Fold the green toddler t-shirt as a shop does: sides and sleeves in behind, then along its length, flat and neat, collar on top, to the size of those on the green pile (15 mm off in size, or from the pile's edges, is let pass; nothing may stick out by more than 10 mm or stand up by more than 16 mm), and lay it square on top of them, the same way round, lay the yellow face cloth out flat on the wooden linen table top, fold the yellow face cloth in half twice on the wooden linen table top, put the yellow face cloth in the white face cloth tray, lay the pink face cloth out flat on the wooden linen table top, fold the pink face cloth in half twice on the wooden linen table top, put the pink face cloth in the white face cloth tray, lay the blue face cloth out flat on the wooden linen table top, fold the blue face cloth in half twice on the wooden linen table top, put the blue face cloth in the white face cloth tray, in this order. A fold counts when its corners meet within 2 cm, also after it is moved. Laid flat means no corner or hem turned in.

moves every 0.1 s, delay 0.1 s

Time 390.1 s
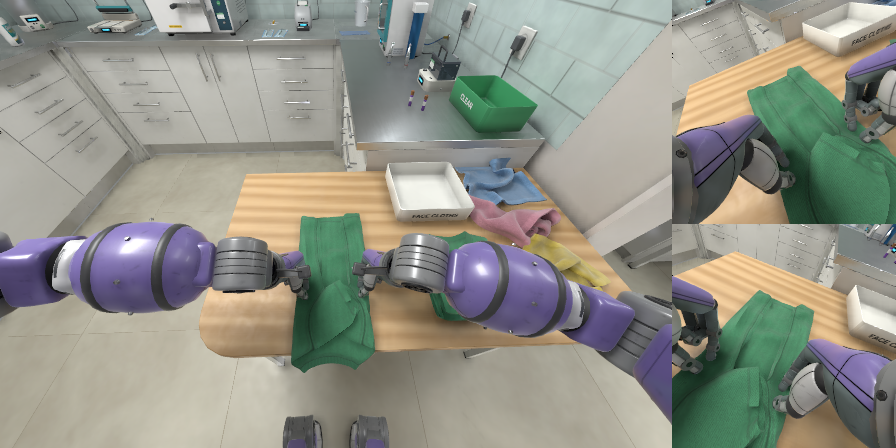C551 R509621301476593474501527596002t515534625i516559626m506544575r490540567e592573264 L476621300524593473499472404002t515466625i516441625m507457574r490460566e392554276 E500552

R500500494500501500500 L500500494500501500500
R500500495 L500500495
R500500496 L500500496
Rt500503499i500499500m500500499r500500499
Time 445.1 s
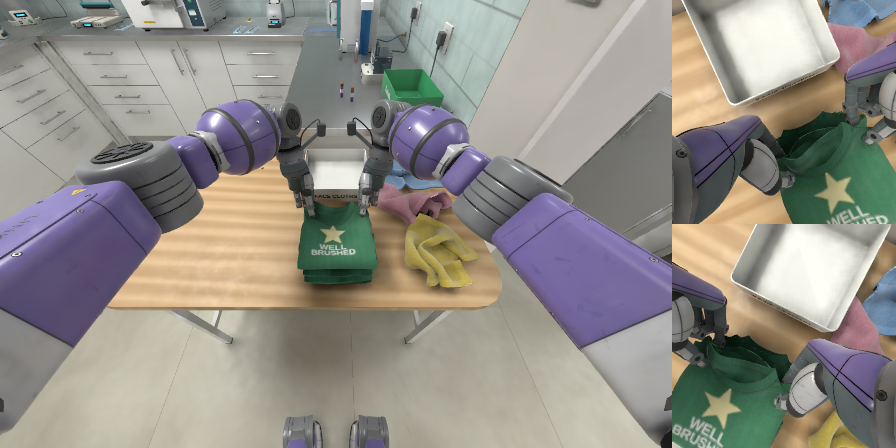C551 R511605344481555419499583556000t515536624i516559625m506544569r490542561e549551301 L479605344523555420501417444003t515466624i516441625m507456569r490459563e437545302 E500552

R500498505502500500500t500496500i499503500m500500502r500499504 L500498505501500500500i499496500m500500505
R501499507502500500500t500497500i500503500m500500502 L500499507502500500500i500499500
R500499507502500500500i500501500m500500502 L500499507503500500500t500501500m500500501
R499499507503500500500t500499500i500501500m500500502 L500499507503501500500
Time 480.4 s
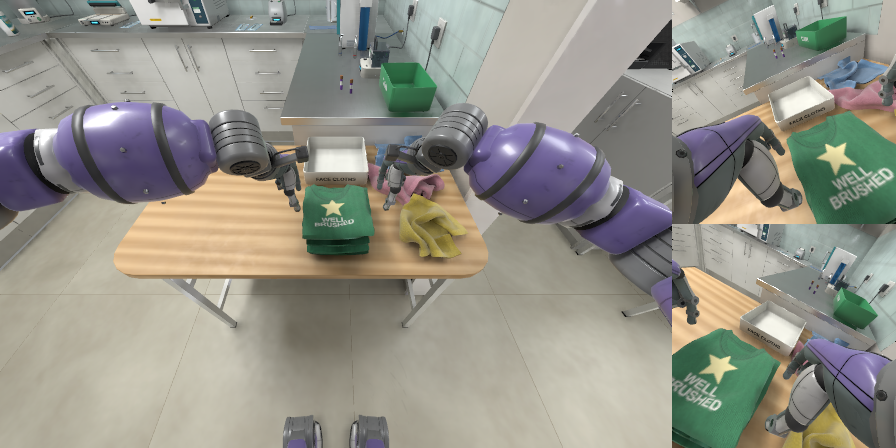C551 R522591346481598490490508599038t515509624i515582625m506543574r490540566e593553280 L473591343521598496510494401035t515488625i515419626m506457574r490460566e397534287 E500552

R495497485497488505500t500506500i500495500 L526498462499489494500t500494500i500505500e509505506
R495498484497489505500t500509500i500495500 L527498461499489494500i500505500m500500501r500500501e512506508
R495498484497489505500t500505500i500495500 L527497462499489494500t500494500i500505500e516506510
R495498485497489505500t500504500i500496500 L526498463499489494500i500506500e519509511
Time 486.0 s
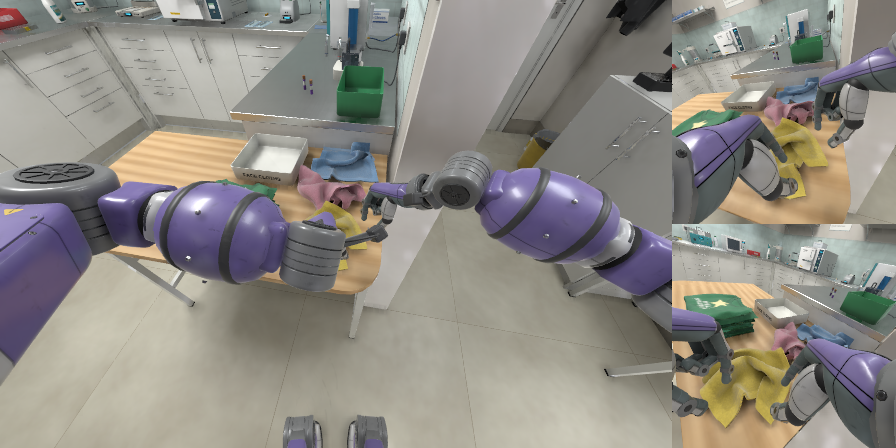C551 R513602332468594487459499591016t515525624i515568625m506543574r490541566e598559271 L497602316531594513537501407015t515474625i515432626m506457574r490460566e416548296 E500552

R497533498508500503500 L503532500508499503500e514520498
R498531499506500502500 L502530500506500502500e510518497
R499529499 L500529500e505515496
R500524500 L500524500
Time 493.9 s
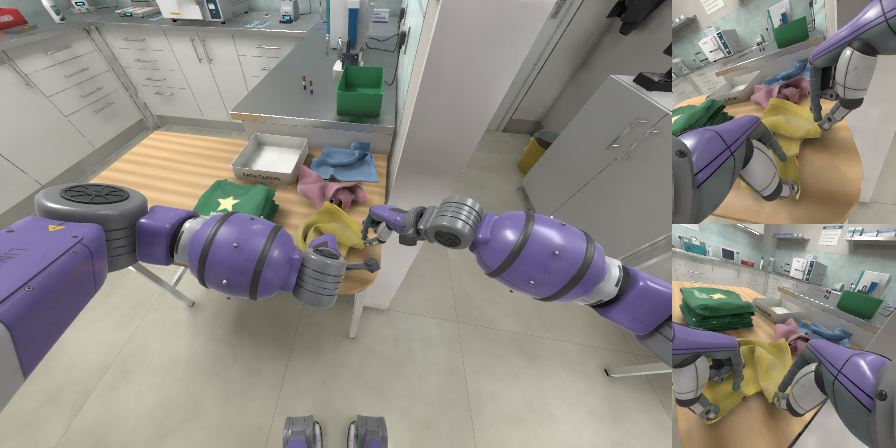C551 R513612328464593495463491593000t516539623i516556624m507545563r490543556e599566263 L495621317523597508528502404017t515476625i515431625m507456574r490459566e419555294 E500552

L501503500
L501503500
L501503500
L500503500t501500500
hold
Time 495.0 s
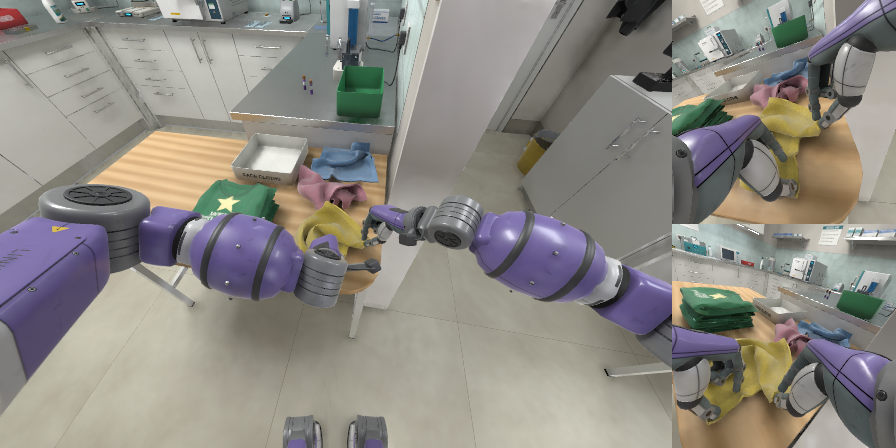C551 R513612328464593495463491593000t516539623i516556624m507545563r490543556e599566263 L496622317523597508528501404016t515474624i515432625m507456574r490459566e420555294 E500552

Lt500490498i501509498m500500497r500500497
Lt500491498i501509498m500500497r500500497
L500502500t500495499i501505499m500500497
L500502500t500499500i500501500m500500497r500500497
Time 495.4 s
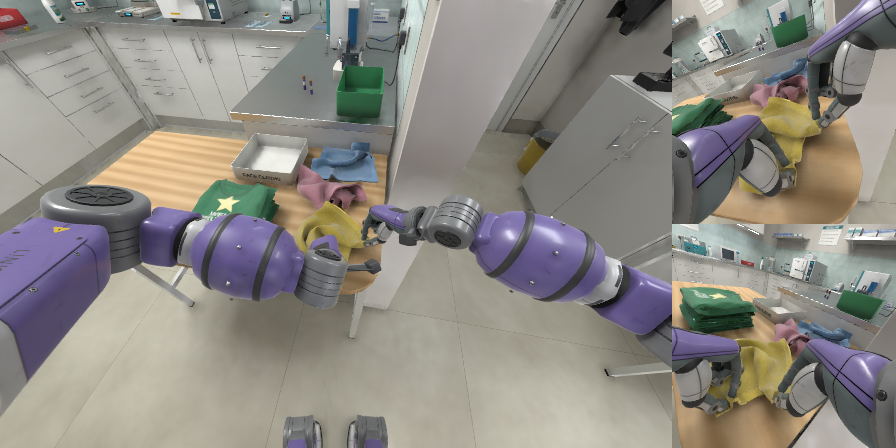C551 R513612328464593495463491593000t516539623i516556624m507545563r490543556e599566263 L496623317523597508528502404000t516463622i516443623m507456570r490459562e420556294 E500552

L500503500t500501501i500500501m500500497
Lt499502501i499498501m500500497r500499498
Lt499503501m500500499
Lm500500502r500499501
Li500498501r500500502
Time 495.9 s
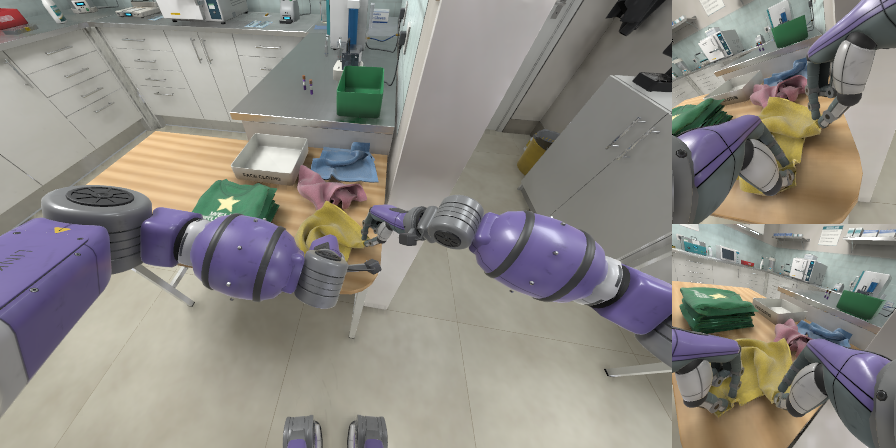C551 R513612328464593495463491593000t516539623i516556624m507545563r490543556e599566263 L496623317523597508528502404000t516463623i516442624m507456567r490458559e420556294 E500552

Lt500504501i500497501r500501503
Lt499505502i499497501m499500502r500501505
Lt499506502i499496501r500501505
L500502500t499505502m500500506
Lt500499500i500502500m500500505
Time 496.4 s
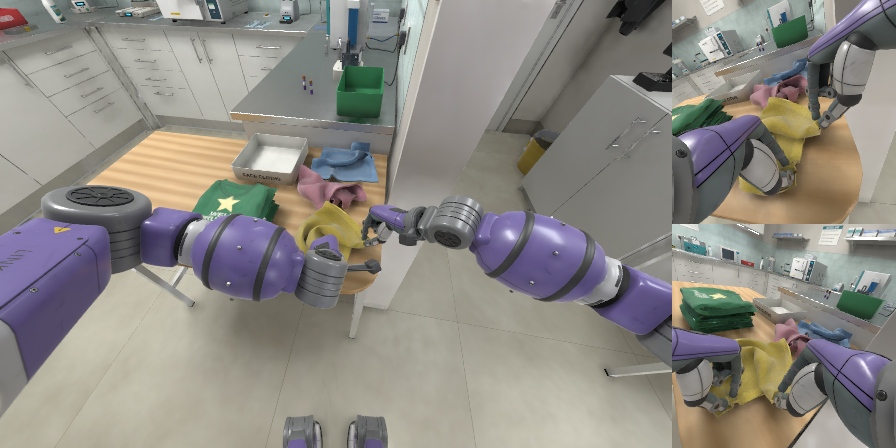C551 R513612328464593495463491593000t516539623i516556624m507545563r490543556e599566263 L496623317523597509528502404000t515463623i516441624m506456569r490460564e420556294 E500552

Lt500494498i501508498m500500501r500500498
Lt501492497i502510497m500500497r500500497
L500503500t501491497i502510497
Lt501489497i502511496m500500497r500500497
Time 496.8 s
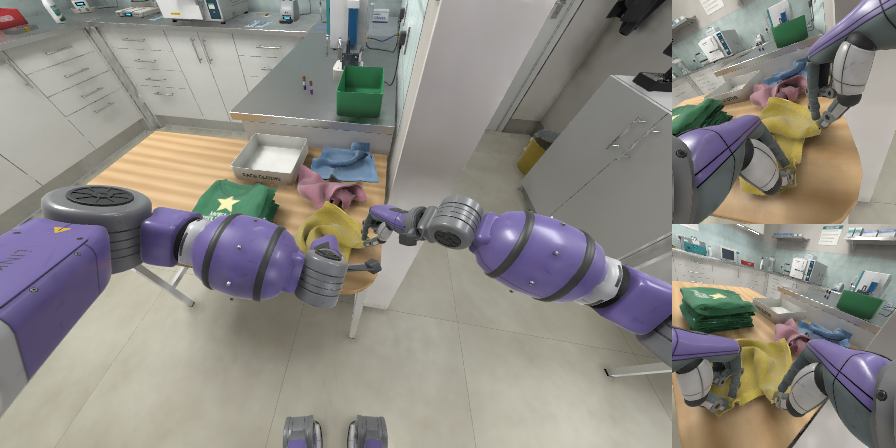C551 R513612328464593495463491593000t516539623i516556624m507545563r490543556e599566263 L496623317523597508528502404000t516462623i516443624m506456572r490460563e420556294 E500552

Lt501488496i502512495m500500497r500500497
L500503500m500500497
Lt501488496i502513495m500500497r500499497
Lm500500497
Lm500500497r500499497
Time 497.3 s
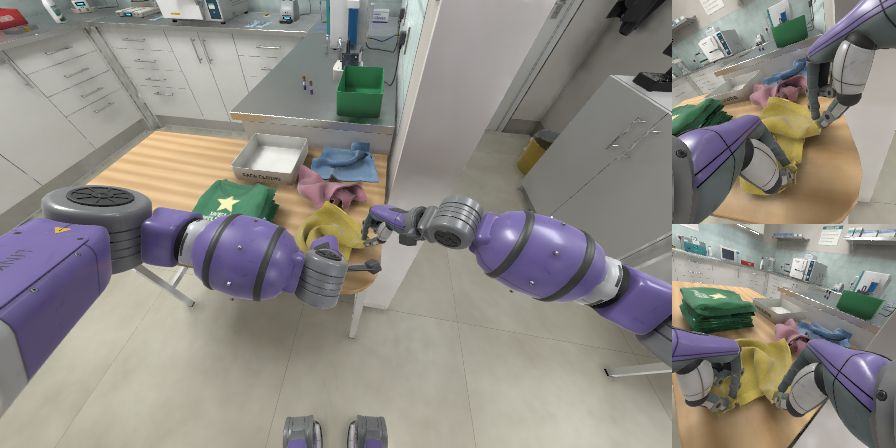C551 R513612329464593495463491593000t516539623i516556624m507545563r490543556e599566263 L496623317523597508528502404000t516461623i517444624m507456567r490459559e420556294 E500552

Lt501488496m500500497
Lm500499498r500499498
hold
L499502500r499499499
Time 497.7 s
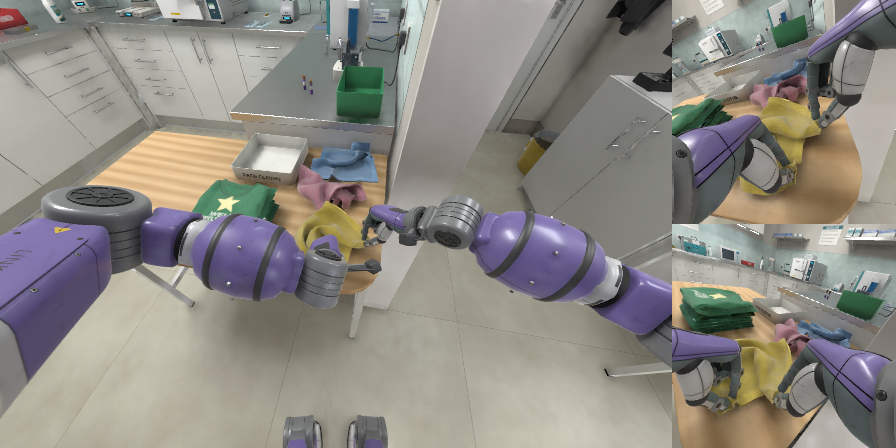C551 R513612329464593495463491593000t516539623i516556624m507545563r490543556e599566263 L496623317523597508528502404000t516461623i517444624m507455563r490458556e420556294 E500552

hold
L500503500
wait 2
R500496500 L500498500
R500491500 L500492500
R500487500 L500486501t501488496
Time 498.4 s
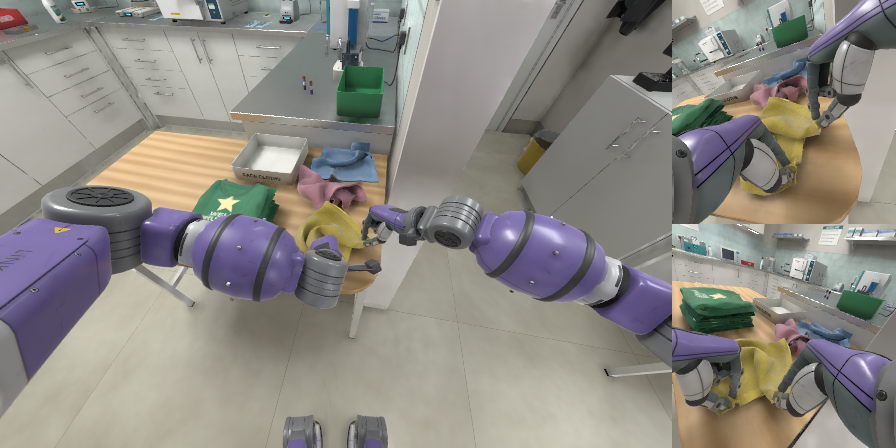C551 R513612328464593495463491593000t516539623i516556624m507545563r490543556e599566263 L496622317522597508528502404000t516460623i517443624m507455563r489457555e420556294 E500552

R500486500 L500482500
R501485500499502500500 L499479500500501499500
R501483500499504501500 L499477500501502498500t501488495e492486502
R502482499498505501500 L498477500500503496500i502514494e488484501
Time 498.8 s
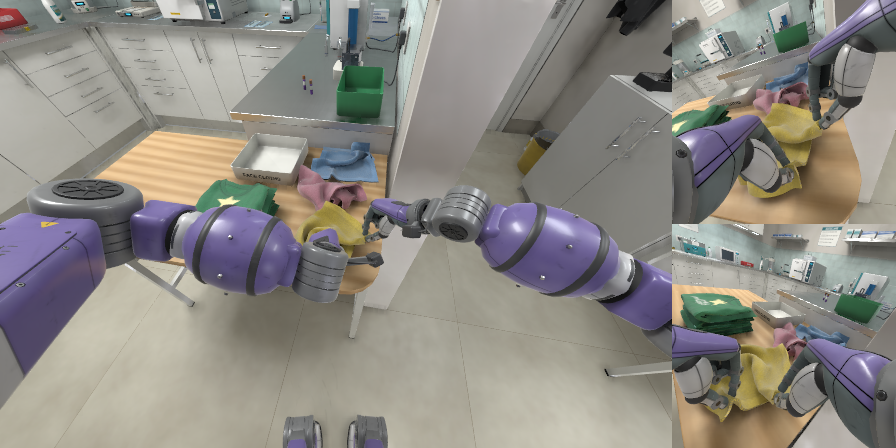C551 R514606328464593495464492593000t516539623i516556624m507545563r490543556e600564263 L496615317523597508528502404000t516460623i517443625m507455563r489457555e418553295 E500552

R504481498498506501500 L496475501500504495500e483484498
R506481497498506500500 L493475502500505495500e479484495
R507480497498506501500 L492474502501505495500e477484493
R509480496498506501500 L490475502501504494500e475484490
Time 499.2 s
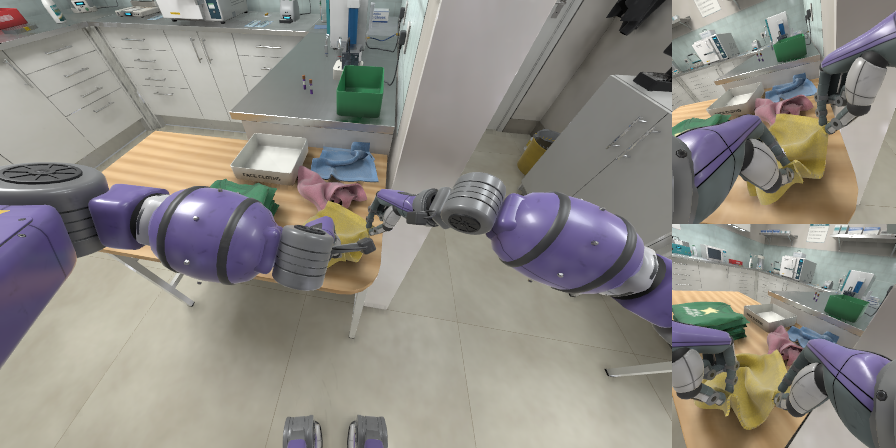C551 R515599328463593495472494596000t515539623i516556624m507545563r490543556e602561263 L494605317529595507523501403000t516460623i517444624m507455563r489457555e412546294 E500552

R510481495498506501500 L488475503501504494500
R511482494498506501500 L486476504501505495500
R513483494497506500500 L485477504500505495500
R513483494498506500500 L485477504500504495500
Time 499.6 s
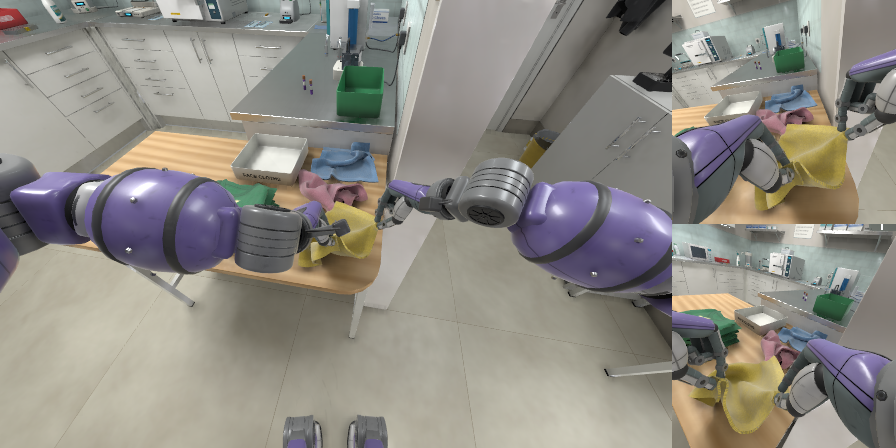C551 R520590326461592496482496598000t515539623i516556624m507545563r490543556e606556261 L489594319538592506515501401000t517460623i517444624m507455563r489457555e399539288 E500552

R513484494498505501500 L485479504500504495500i501514495
R513486494498505501500 L485481504500504496500
R513488495498505500500 L486484504500503496500e481487483
R511490495499504500500 L487486504501503497500t501487495
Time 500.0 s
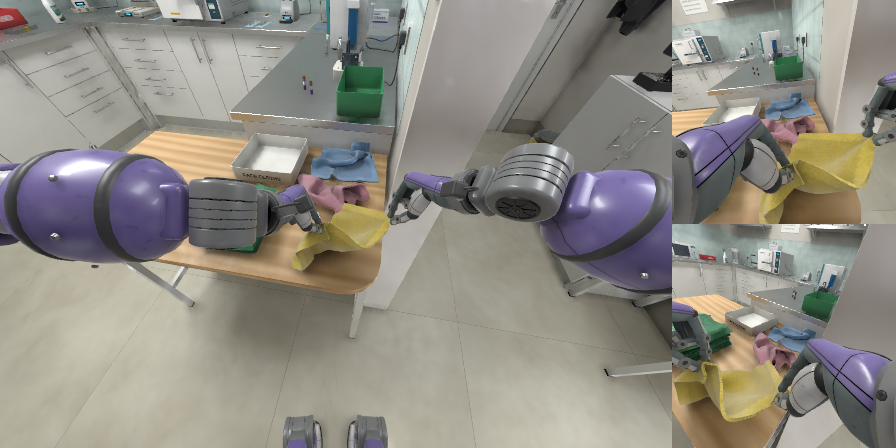C551 R525584323460592497489499599000t515539623i516556624m507545563r490543556e609552258 L483585320544590504510500400000t516461623i516444624m507455563r489457555e389533280 E500552

R509492496499503501500 L490489503501502497500
R506495498 L494494501500501498500
R502498499
L500500500
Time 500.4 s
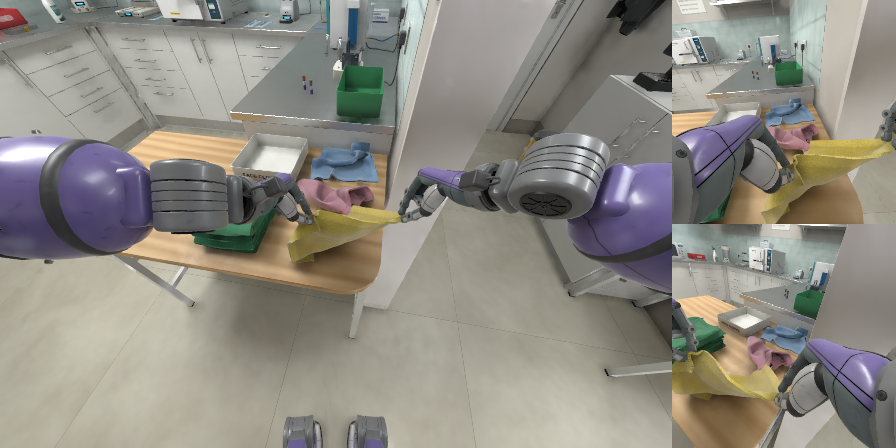C551 R528581322459591497493500600000t515539623i516556624m507545563r490543556e611549256 L480581321547588504508500400000t516461623i516444624m507455563r489457555e386532277 E500552

hold
hold
hold
hold
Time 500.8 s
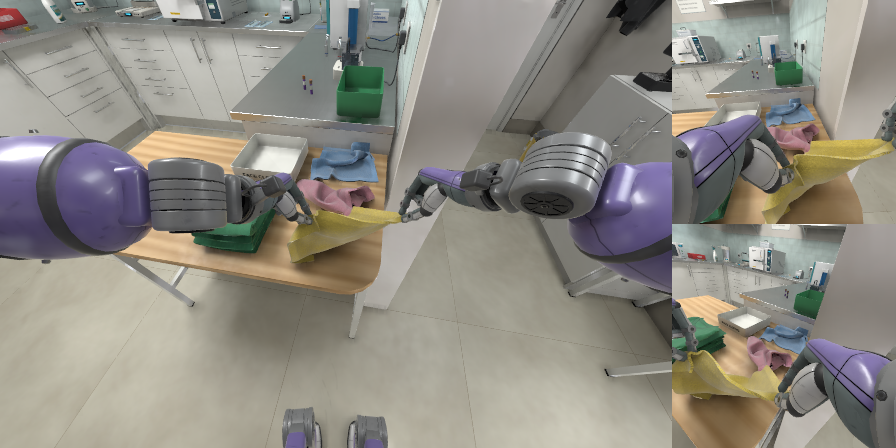C551 R528581322459591497493500600000t515539623i516556624m507545563r490543556e611549256 L480581321547588504508500400000t516461623i516444624m507455563r489457555e386532276 E500552

B499501499
B495506496
B490512492
B484520488
B479526484
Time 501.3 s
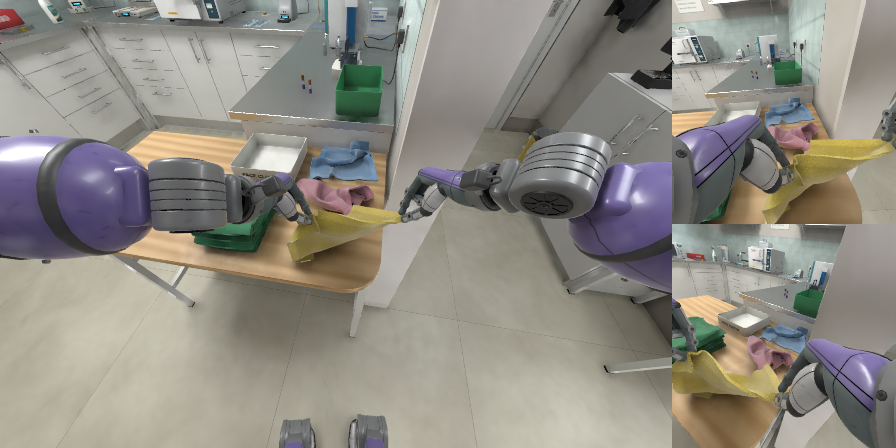C551 R528581322459591497493500600000t515539623i516556624m507545563r490543556e611549255 L480582321547588504508500400000t516461623i516444624m507455563r489457555e385531276 E500552

B475531480
B472535478
B471537477
B470537477
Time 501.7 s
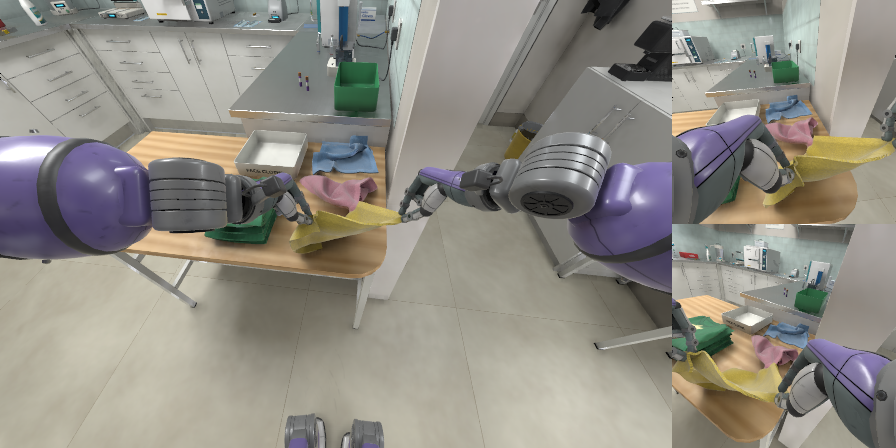C551 R528581322459591497493500600000t515539623i516556624m507545563r490543556e611549255 L480581321547588504508500400000t516461623i516444624m507455563r489457555e386531276 E500552

B471536477
B472534478
B476530481
L500500501 B480524484
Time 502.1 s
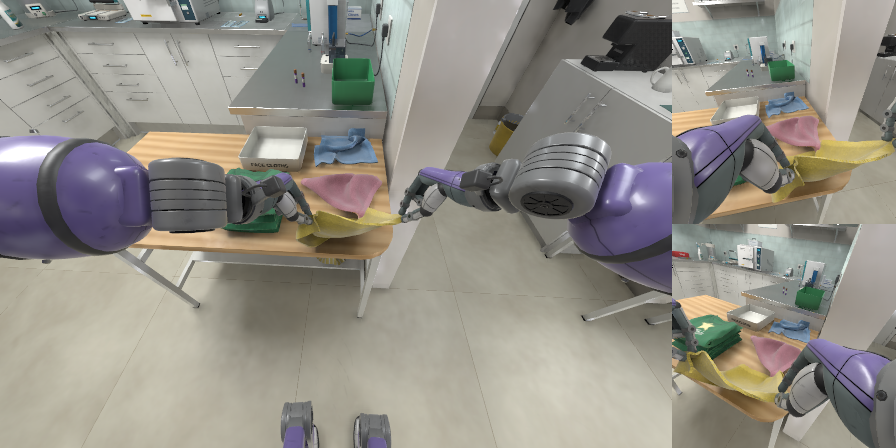C551 R528581322459591497493500600000t515539623i516556624m507545563r490543556e611549256 L480581321547588504508500400000t516461623i516444624m507455563r489457555e386532277 E500552

B485519488
B490512492
Lt500486495
hold
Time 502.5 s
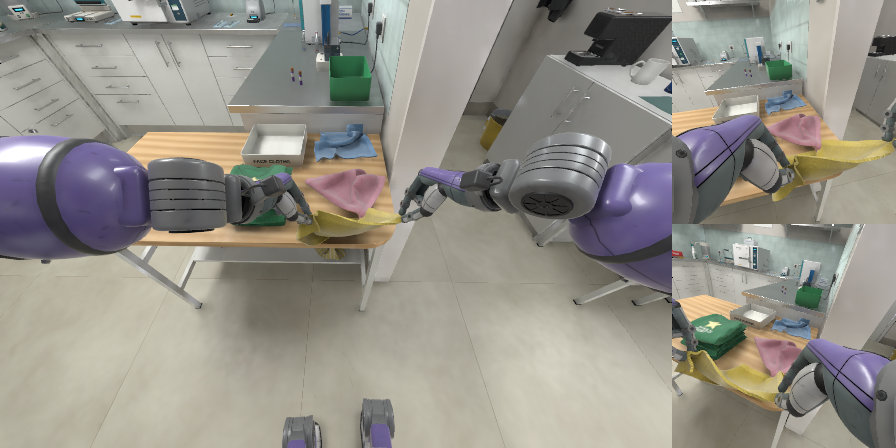C551 R528581322459591497493500600000t515539623i516556624m507545563r490543556e612549256 L480581321547588504508500400000t517461623i516444624m507455563r489457555e386532277 E500552

hold
hold
hold
hold
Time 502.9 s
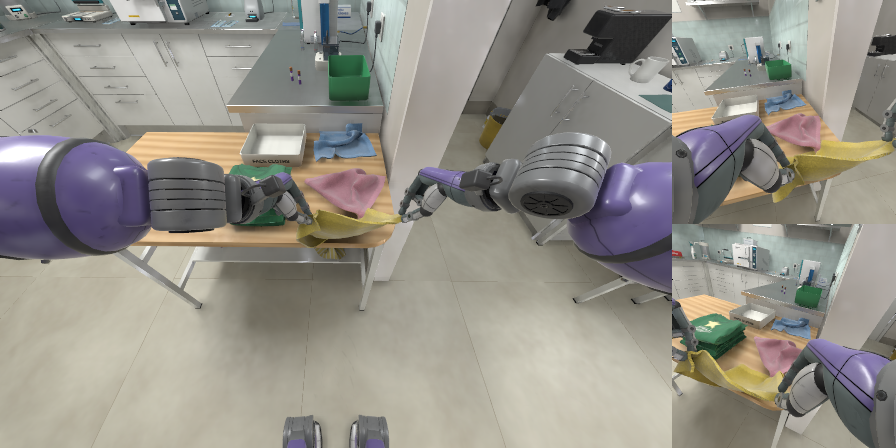C551 R528581322459591497493500600000t515539623i516556624m507545563r490543556e611549255 L480581321547588504508500400000t516461623i516444625m507455563r489457555e386531276 E500552

hold
hold
R499507505 L501497503
R498513510500499500500 L502493506
